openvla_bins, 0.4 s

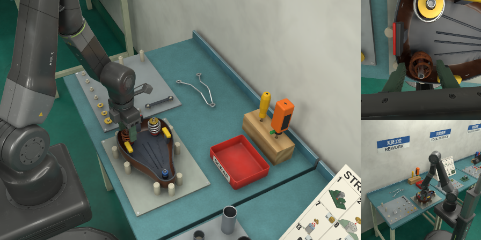R -171 39 1247, 1 70 71, 63 55 -55, 54. Base. Camera 1002, -1 -70 -72

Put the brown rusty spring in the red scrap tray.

128 129 129 128 127 127 69 128 128 128
